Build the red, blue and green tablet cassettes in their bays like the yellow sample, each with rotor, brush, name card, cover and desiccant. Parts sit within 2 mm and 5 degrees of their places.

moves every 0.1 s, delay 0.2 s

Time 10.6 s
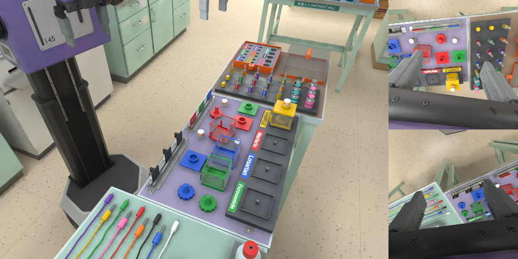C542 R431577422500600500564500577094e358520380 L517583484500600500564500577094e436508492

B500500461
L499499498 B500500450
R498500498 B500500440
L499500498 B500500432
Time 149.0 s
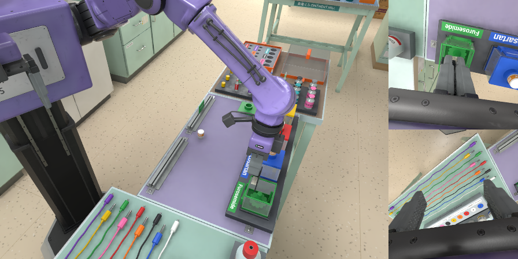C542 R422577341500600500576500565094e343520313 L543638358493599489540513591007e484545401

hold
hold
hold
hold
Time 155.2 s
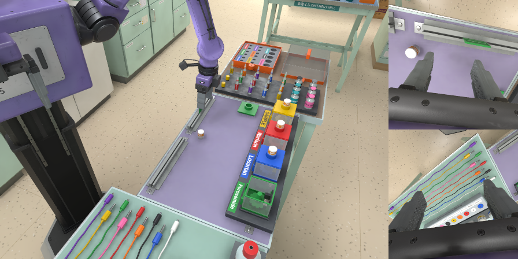C542 R422577341500600500576500565094e343520313 L509654458494600502540501592062e483521448

hold
hold
hold
hold
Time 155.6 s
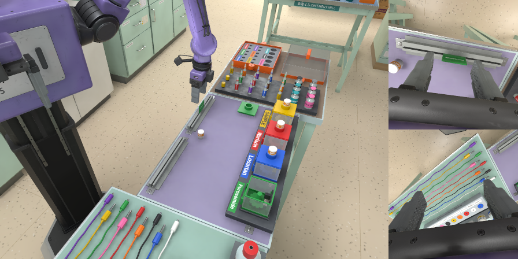C542 R422577341500600500576500565094e343520313 L505656466494600502540501592062e483522453

L501507501
L501516502501500500500
L501526502
L501531502
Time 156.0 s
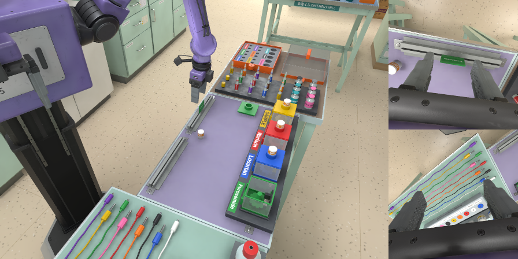C542 R422577341500600500576500565094e343520313 L505657467494600502539500592062e484523453

L500529501
L500523501
L499515500500500500500
hold
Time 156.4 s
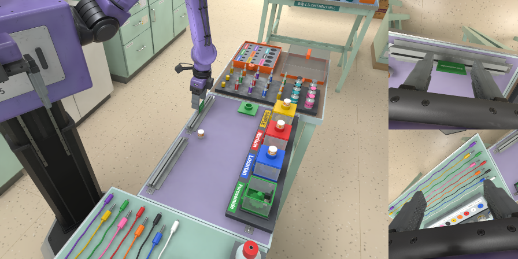C542 R422577341500600500576500565094e343520313 L505666467493600503540500592062e490530454

hold
hold
hold
L500500500500500500460
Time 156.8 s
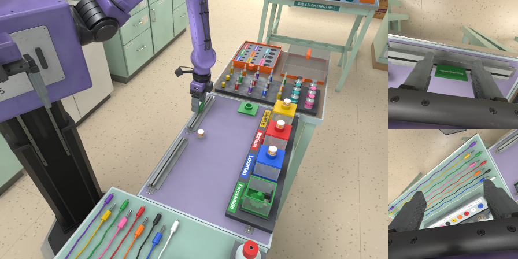C542 R422577341500600500576500565094e343520313 L505668467494600503540500592062e491531455

L500500500500500500460
L500499500500500500460
L500499500500500500490
L500495500500500500490
L500489500500500500490
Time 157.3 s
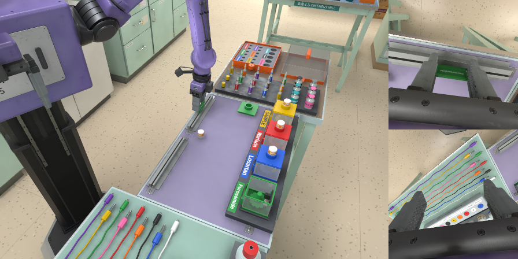C542 R422577341500600500576500565094e343520313 L505668467494600503540500592049e491531455

L501476496
L503462490
L506455477
L511457459499500501500
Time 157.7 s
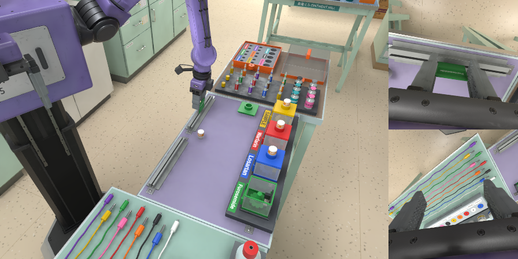C542 R422577341500600500576500565094e343520313 L505662466493600503540500592049e488527453

L515468444498500501500
L518480432497500502500
L520489427
L521495424497500502500
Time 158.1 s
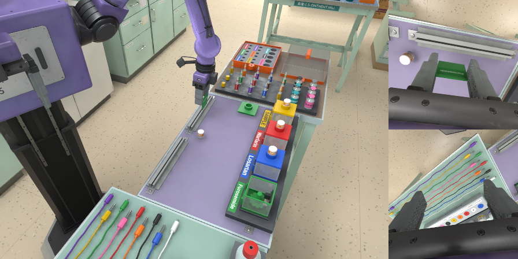C542 R421577341500600500576500565094e343520313 L509651453493600502540501592049e482519442

L520497424497500501500
L520498423497500501500
L520498423497500501500
L520498423497500501500
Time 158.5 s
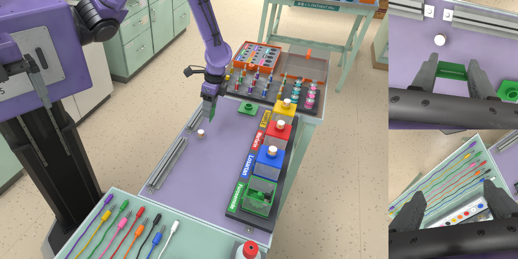C542 R422577341500600500576500565094e343520313 L515650431491600500539503592049e481520430

L521498423497501501500e500515463
L521498423497500501500e500517464
L521498423496500501500e500519465
L520498422e501522467
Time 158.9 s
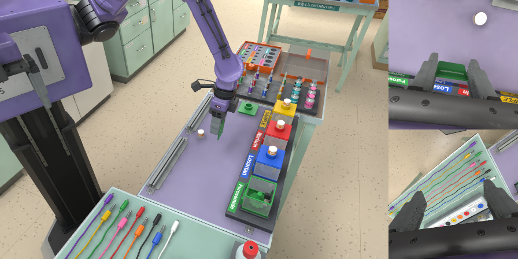C542 R422577341500600500576500565094e343520313 L521649408490600498540506592049e481524419

L520498423496500501500e502525469
L521498423
L520499425497500501500
L519501428497500501500
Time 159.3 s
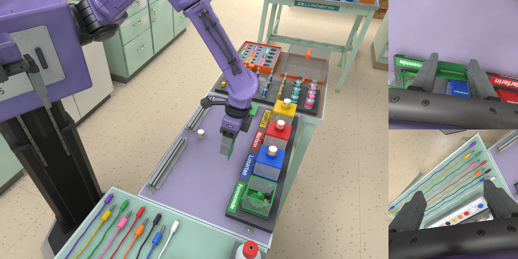C542 R422577341500600500576500565094e343520313 L527649385489599495539509591049e481531409

L516504439
L512508455
L508509471
hold
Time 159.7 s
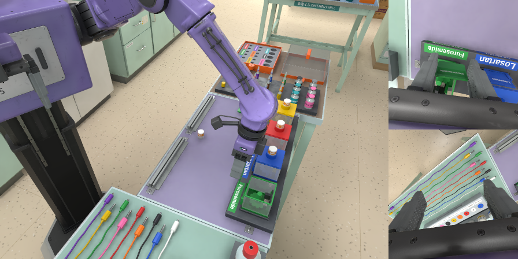C542 R422577341500600500576500565094e343520313 L532649366488599493539511591049e483541401

hold
hold
hold
hold
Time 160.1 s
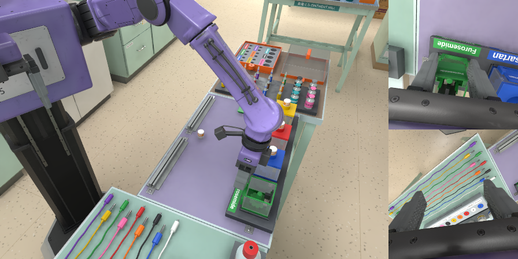C542 R422577341500600500576500565094e343520313 L533651362488599492539512591049e483545400

L502502500499501500500
L503505500
L503507500
L503507500
L502507501
L501506502
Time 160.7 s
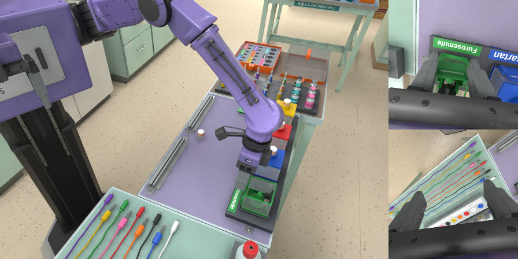C542 R422577341500600500576500565094e343520313 L534652362488599492540513591049e484546400

L501505502
L500505502501500499500
L499507500503500498500
L499510498506500497500
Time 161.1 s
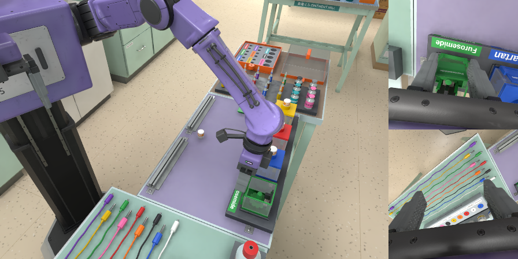C542 R422577341500600500576500565094e343520313 L534654362488599492540513591049e485547400

L498512497509500496500
L499513497510500496500
L498512498508500497500
L499510499
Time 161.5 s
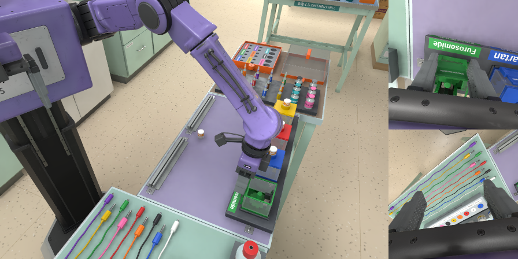C542 R422577341500600500576500565094e343520313 L534657362491600497540506591049e483550396

L500507500
hold
hold
L500501500
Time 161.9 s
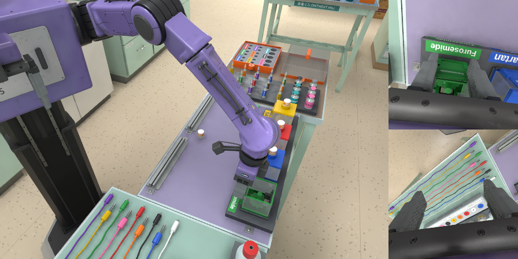C542 R422577341500600500576500565094e343520313 L534660362493600503540500591049e482553394

hold
hold
L500501500500500500510
hold
hold
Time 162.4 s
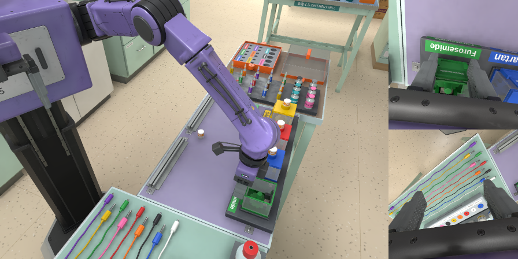C542 R422577341500600500576500565094e343520313 L534660362493600503540500591050e482553394

hold
L500495500
L500487500
L500474503
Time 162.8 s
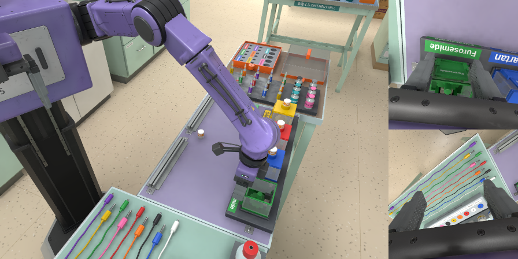C542 R422577341500600500576500565094e343520313 L534660362493600503540500591059e482553394

L501460508
L504456522500500500507
L508462542
L512477560499500499500
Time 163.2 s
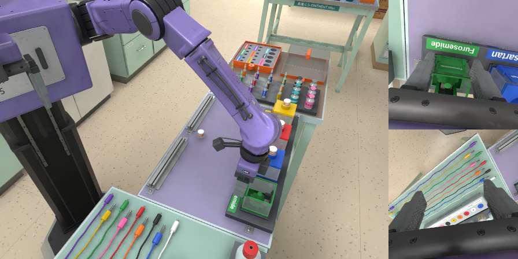C542 R422577341500600500576500565094e343520313 L534653363493600503540500591061e480546396

L514493572
L516505578499500499500e513483531
L516511579500500499500e516490532
L516514579e518495533
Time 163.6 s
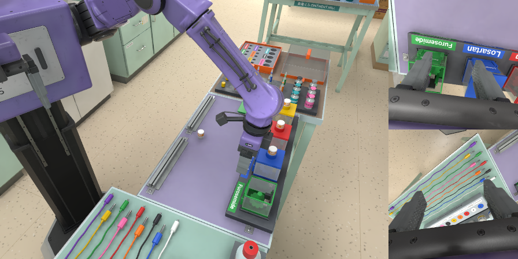C542 R422577341500600500576500565094e343520313 L538646379494600502540501591066e482537405

L515515579500500498500e519497536
L515515580
L516515580
L516515580500500498500
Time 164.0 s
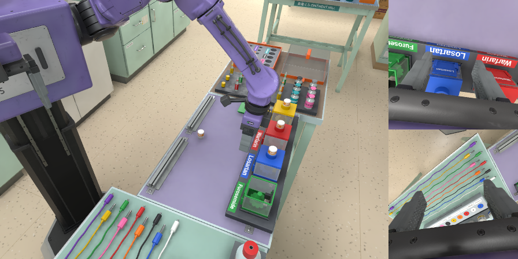C542 R422577341500600500576500565094e343520313 L543650402495600501540501591066e488535415

L516516579
L516516579
L516515579500500498500
L516515579
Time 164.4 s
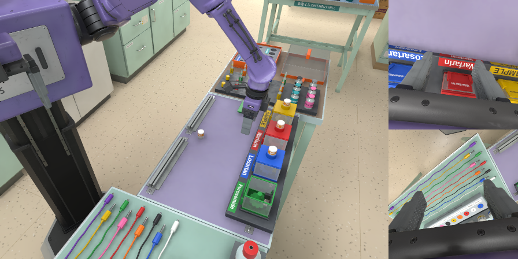C542 R422577341500600500576500565094e343520313 L548654426497600501540500591066e494537428

L516515579499499498500
L515515578
L514515575
L512513565500500499500
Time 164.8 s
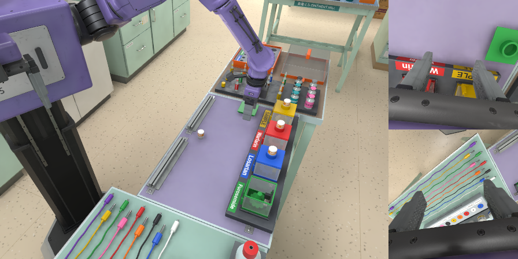C542 R422577341500600500576500565094e343520313 L553659449498600500540500592066e498543443

L510510551
L507507535
L504503520
hold
